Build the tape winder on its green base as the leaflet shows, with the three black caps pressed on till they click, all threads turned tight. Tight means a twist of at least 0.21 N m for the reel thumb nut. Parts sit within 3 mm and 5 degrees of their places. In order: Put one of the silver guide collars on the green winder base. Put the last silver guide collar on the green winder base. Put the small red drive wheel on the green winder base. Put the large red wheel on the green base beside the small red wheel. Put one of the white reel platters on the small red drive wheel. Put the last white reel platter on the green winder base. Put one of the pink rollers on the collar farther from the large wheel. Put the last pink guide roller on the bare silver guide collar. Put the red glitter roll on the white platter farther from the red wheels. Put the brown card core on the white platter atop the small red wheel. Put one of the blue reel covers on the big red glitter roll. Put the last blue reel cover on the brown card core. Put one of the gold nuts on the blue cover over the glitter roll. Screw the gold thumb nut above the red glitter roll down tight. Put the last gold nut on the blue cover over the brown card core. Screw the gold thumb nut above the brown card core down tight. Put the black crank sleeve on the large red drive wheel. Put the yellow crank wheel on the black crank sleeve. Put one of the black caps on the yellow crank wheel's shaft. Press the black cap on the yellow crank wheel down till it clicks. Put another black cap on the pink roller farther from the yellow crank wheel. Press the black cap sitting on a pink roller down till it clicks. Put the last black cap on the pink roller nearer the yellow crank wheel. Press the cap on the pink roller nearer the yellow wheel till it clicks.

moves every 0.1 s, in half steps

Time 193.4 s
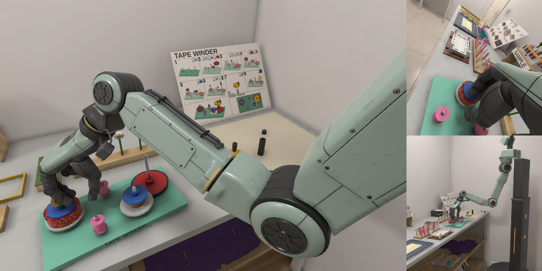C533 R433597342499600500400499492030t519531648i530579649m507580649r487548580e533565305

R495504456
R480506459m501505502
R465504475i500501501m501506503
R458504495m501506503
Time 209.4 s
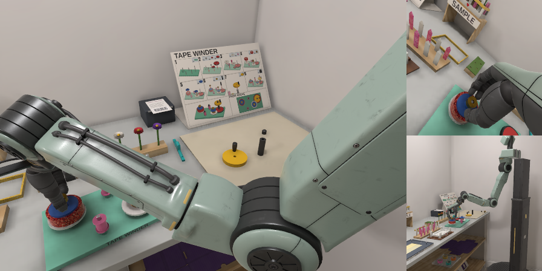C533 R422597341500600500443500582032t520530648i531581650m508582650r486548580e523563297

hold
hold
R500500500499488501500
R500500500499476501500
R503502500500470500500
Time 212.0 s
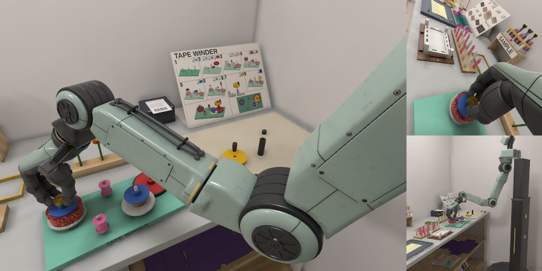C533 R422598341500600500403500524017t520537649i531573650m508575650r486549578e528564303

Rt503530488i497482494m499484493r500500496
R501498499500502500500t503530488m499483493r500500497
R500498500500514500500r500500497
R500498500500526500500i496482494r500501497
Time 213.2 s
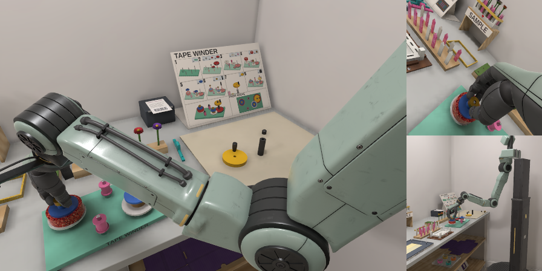C533 R422598340499600500427500568014t511539647i532569650m508575651r486551568e526564298

R504498504501534499500t518530489m499481491
R505498503500532500500
R505498503499522499500t521531488
Rt523531489m500480491
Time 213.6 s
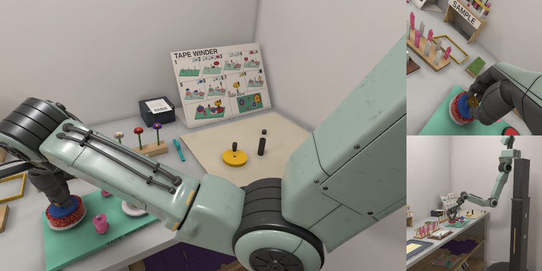C533 R422598341499600500442500582013t512539647i532572650m507571649r486552568e524564297

Ri496483493m500485493
Ri495481492m500487494
Rt515523492i496485494m499490496
Rt505508499i498495499m500497499
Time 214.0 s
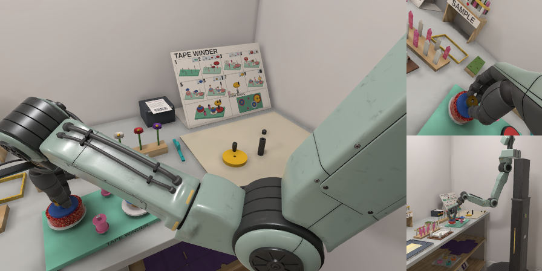C533 R422598341500600500442500582014t513539648i533573651m507571649r486552568e524563297

Rt500499500i500500501m501500500
Ri500501500m501501500
hold
Rt501499500i500501499m500500499
R497500497500500500500t501497499i500502499m500502499
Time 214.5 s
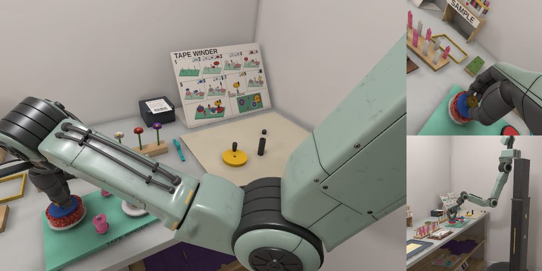C533 R422598341500600500443500582018t512537648i533575651m508573649r486552568e524563297

Rt504493500i499507499m500507499r500499503
Rt506492500i498509499m500511500r500498507
Rt505496501i498505500m500510501r500497508
Ri499501500m500503501r500498507
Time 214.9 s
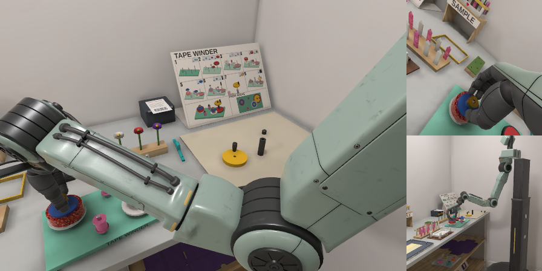C533 R422598341500600500443500582035t518529648i531583650m508584649r486549574e523563297

Rm500498501r500499505
Rt501501500i500499500
hold
hold
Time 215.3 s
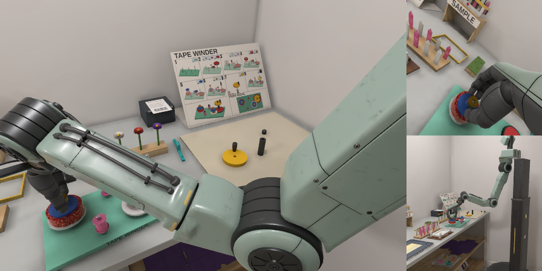C533 R422598341500600500443500582033t519530648i531582650m508582650r486548579e523563297

R501496499
R501484499e500486500
R500468500r500500501e500468500
R499454501e499458501
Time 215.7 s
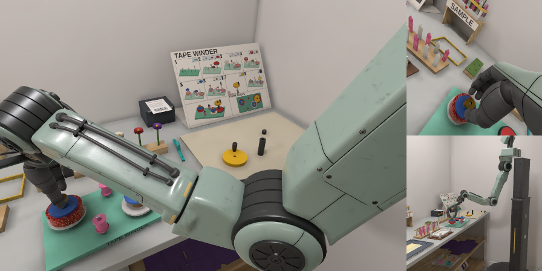C533 R422593341500600500443500582033t519530648i531582650m508582650r486548580e523560297

R500450500e497458500
R500452500e499460501
R500460500e500460500
R501462501e501460499
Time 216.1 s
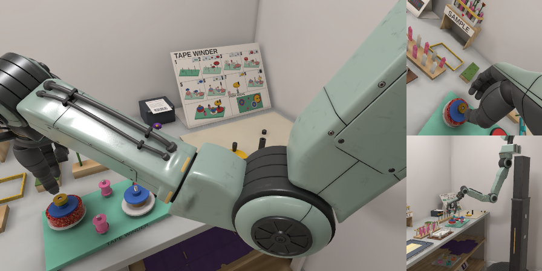C533 R422583341500600500443500582033t519530648i531582650m508582650r486548580e523551297

R503462500e501460499
R501462499e501460499
R500464500e501460499
R500474500e503462500
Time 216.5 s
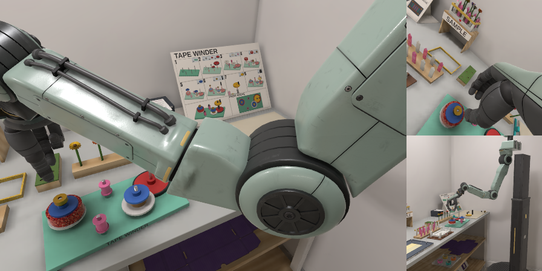C533 R422575341500600500443500582033t519530648i531582650m508582650r486548580e523542297

hold
hold
hold
hold
hold
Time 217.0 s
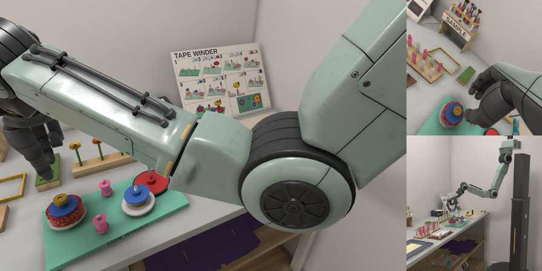C533 R422574341500600500443500582033t519530648i531582650m508582650r486548580e524540297

R517488507500508500500t501497500i500503500m500503499
R537482515500516500500t501495500i500505500m500505499
R565492525500526500500m500504500
R588506532500536500500
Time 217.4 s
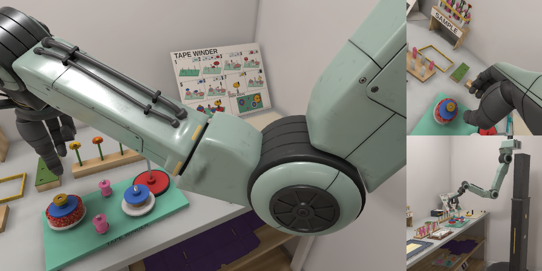C533 R430572344500600500453500588041t520526648i531586650m508586649r486548580e527541297

R599514535500542500500
R600514537501542499500
R599516538500542497500
R599516538500542497500
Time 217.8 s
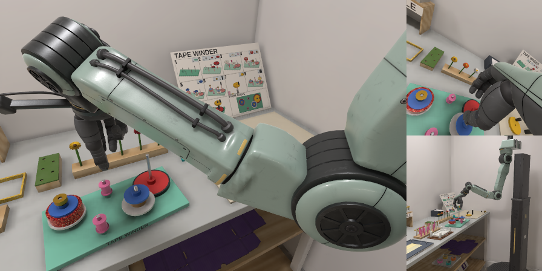C533 R452575352499600500483500598042t520526648i531587650m508587650r486548580e539545295

R600514537500542497500
R600514537500542497500
R599514538501544499500
R599514538501542499500
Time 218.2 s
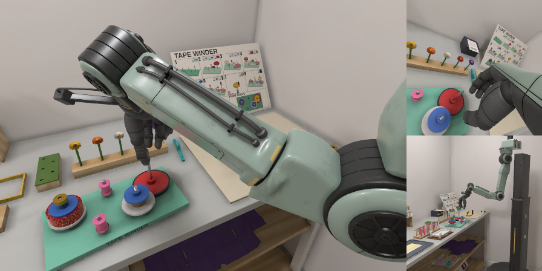C533 R473578360499600500515500599042t520526648i531587650m508587650r486548580e548546294

R599514538500542497500
R599514538499542499500
R601514538501542499500
R600514537501542499500
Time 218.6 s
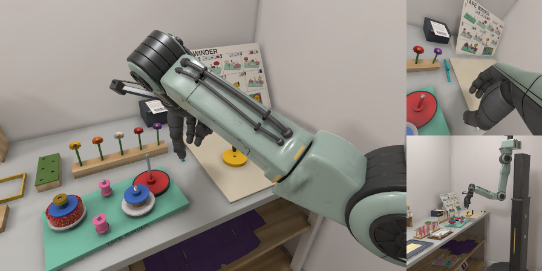C533 R495581368499600500545500590042t520526648i531587650m508587650r486548580e554547292

R600516537500544497500
R599514538500544497500
R599514538500542497500
R599514538500542497500
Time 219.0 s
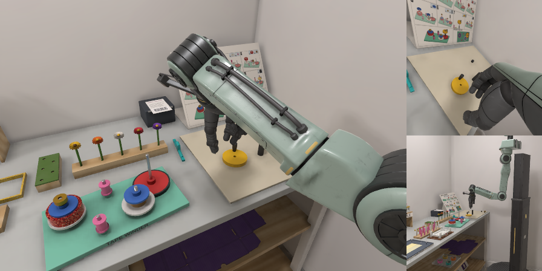C533 R517584376499600500571501571042t520526648i531587650m508587650r486548580e557547292

R600514537501542499500
R601514538501542499500
R601516538500542497500
R599514538500542497500
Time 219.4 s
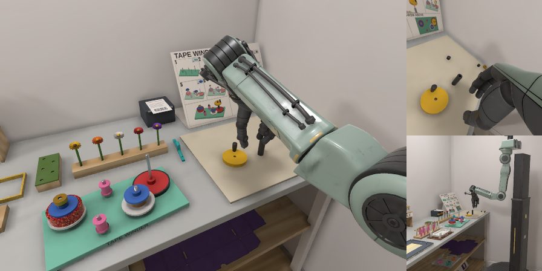C533 R539587384499600500589501545042t520526648i531587650m508587650r486548580e557547295

R597514539500542497500
R599514538500542497500
R599514538501542499500
R600514539501542499500
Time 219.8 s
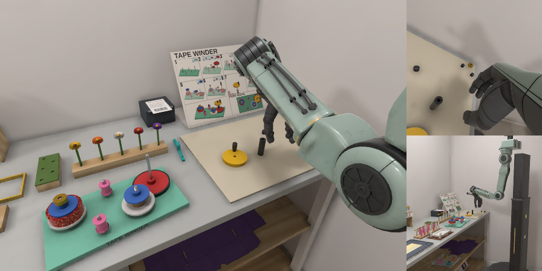C533 R557590391499600500598501519042t520526648i531587650m508587650r486548580e557546302

R600512539500542497500
R600512539500542497500
R600514539501542499500
R599514538501542499500
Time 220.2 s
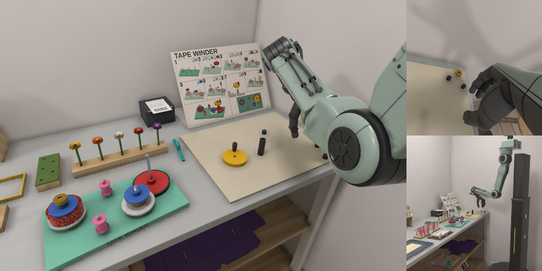C533 R582594400499600500599501483042t520525648i531587650m508587650r486548580e559543316

R600512537500542497500
R600512537500542497500
R596512538501540499500
R585512534500536500500
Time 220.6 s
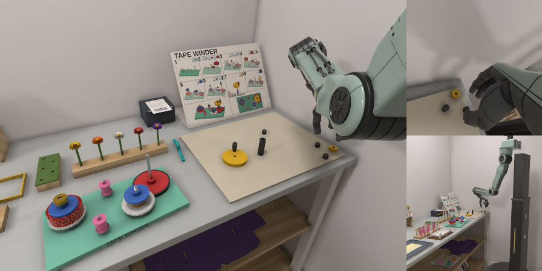C533 R603597408500600500588500453042t520525648i531587650m508587650r486548580e566537333

R558518523500524500500
R531522510501512499500
R510516502
R500504500501502499500
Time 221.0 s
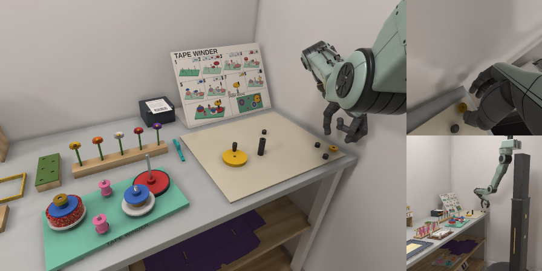C533 R612601411500600500582500443042t520525648i531587650m508587650r486548580e571532341

hold
hold
R501516501499498499500t500501500i500499500m500499500
R500532503t500502500r500500499
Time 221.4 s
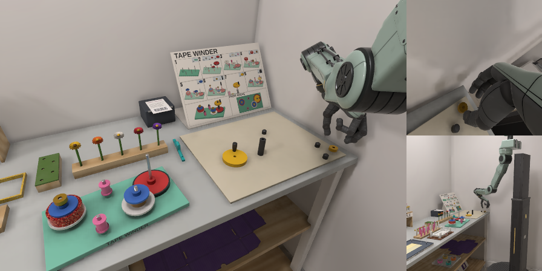C533 R612601411500600500582500442042t520526648i531587650m508586650r486548580e571531342

R500542503t500506499i499497499m500497499r500501497
R500544503t500502500i500498500m500498500r501500500
R500538500t500503500i500496500m500496500r500500501
R500530500t499502501
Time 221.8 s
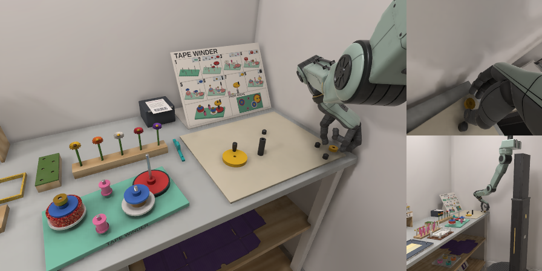C533 R612610412500600500582499443036t520529648i531584649m508584649r487548579e571529345

R500514500t500499500i500500501m500501500
Rt500502500i500499500m500499500r500500499
R500500500t500506499i500497499m500496499r500500496
Rt501509499i499495499m500494499
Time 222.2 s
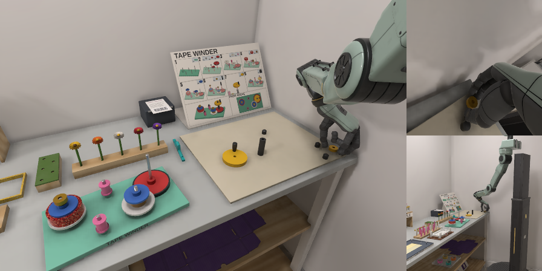C533 R612613412500600500582500443030t520532648i531581650m508581649r486548578e571529345

R500500500t500498501i500500501m500500501r500500502
Rt500499501i500498501m500499501
Rt499496501i500496501m500501501
Ri500494500
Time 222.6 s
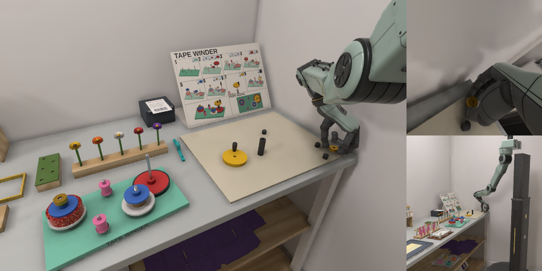C533 R612613412500600500582500443026t520534649i530578650m508579650r486548580e571529345

Ri500493500m500501500
Ri500493500
Ri500493500
Rt500503500i500498499m500499500
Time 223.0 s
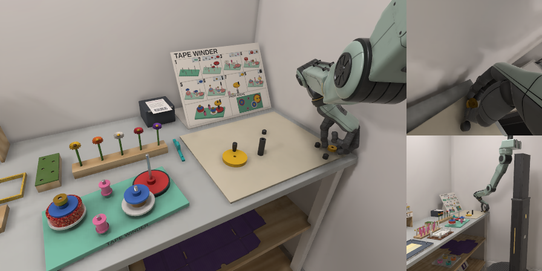C533 R612613412500600500582500443024t519532649i531570651m508580650r486548580e571529345

Rt501507499i500498498m500497499r500500498
Rt501511498i499497498m500495499r500500496
Ri499495498m500496498
Rt501506499r500500496
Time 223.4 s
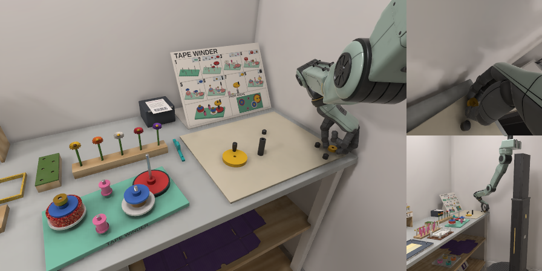C533 R612613412500600500582500443018t519536648i531570650m508576649r486549576e571529345

Ri499494499m500498500r500500497
Rm500498500r500500497
Ri499495499r500501497
R499496501
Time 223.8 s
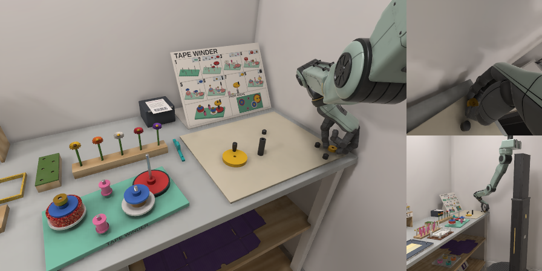C533 R612613412500600500582500443018t519535649i531570650m508576649r486549573e571529345

R497478500500498500500r500501497
R492462497500494500500
R471464489500482500500r500501498
R449476479500468500500t501507498r500501498
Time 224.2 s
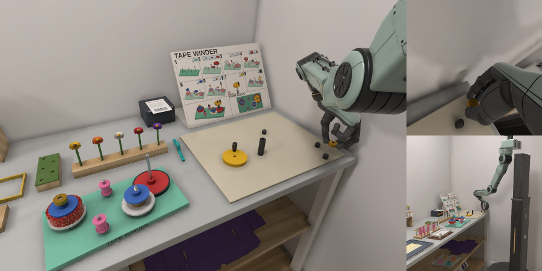C533 R609607411500600500586500448018t519535649i531570650m508576649r486550569e569533339

R435484472500458500500t501508498i499494498m500497499r500501498
R425486468500452500500t501509498r500501499
R416488463500446500500
R407488460499440501500t502510498i499493498m500496499
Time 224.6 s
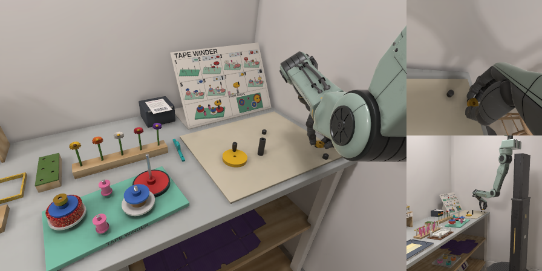C533 R593604404500600500598500481018t519536649i531569650m508576649r486551568e562542320

R404486459499436501500
R402486459500436500500
R402488459500436500500
R402488459499434501500
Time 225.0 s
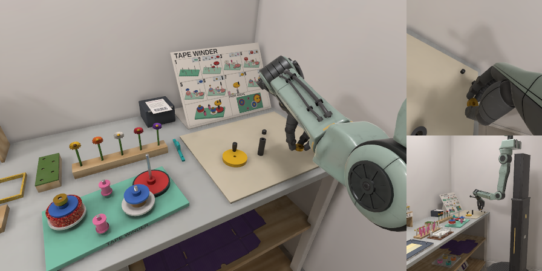C533 R572600395501600500596499529017t519535649i531569650m509575649r486551568e560547298

R403488461500434503500
R403488461500436503500
R402488459500436503500
R402486459499436501500
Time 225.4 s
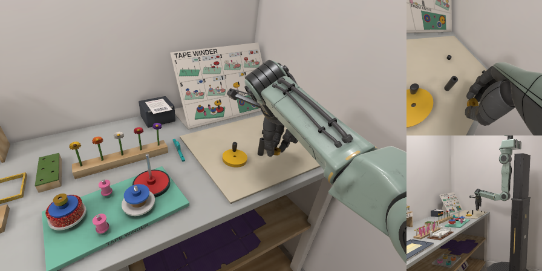C533 R551597387501600500571499570017t519535649i531569650m509575649r486551568e564548283

R402486459499436501500
R402488459500434503500
R402488459498434504500
R402486459498436504500
